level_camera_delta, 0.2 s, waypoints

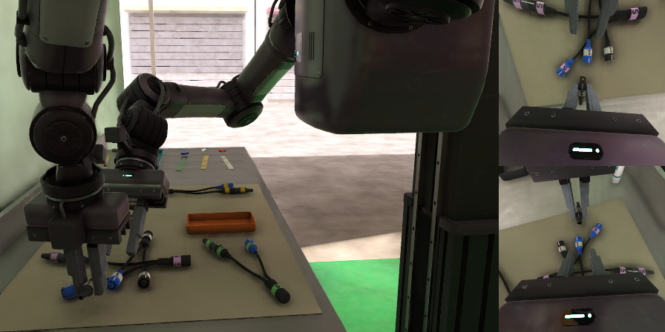R -195 270 666, -7 76 -65, -100 -1 9, 29. L -204 277 561, 1 98 18, 100 1 -9, 15. Base. Camera 1136, 0 22 98, 100 0 0

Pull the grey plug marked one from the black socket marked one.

R500500500 L500500500500500500485
